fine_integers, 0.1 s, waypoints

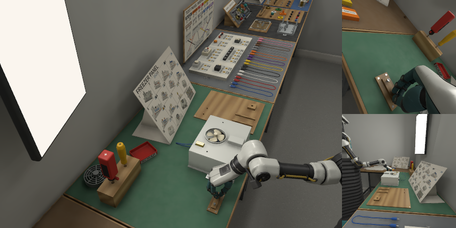R 556 -224 25, 0 0 -100, 100 0 0, 0, tips 15 40 124, 24 55 126, 6 55 125, -10 41 63, -21 40 57. Base. Camera 736 376 927, -2 -76 -64, -100 5 -3
55595,-22353,2478,-22202,-22219,-39,25,1521,4005,12428,2371,5521,12559,628,5538,12500,-961,4092,6313,-2102,3989,5707,0,0,0

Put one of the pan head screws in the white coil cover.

55586,-22383,3708,-22206,-22223,-33,54,1526,4364,12332,2399,5444,12472,620,5431,12451,-965,4120,6285,-2056,4010,5677,14,-16,-5
